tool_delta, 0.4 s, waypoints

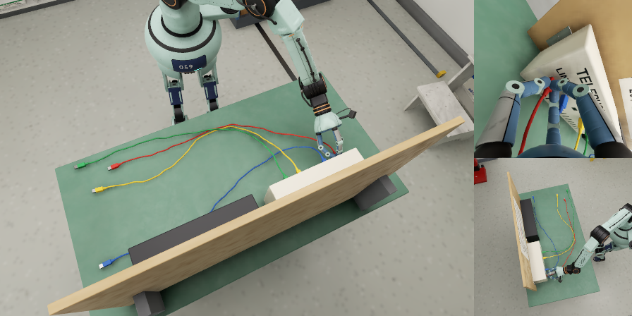R 395 932 453, 36 42 -83, -72 -44 -53, 3, tips 0 -13 145, 2 1 144, -11 9 145. Base. Camera 1018, 4 91 42, 100 -4 0

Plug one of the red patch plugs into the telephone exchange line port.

R499500500500500500497t500505498i494497496m507495497 B500500500
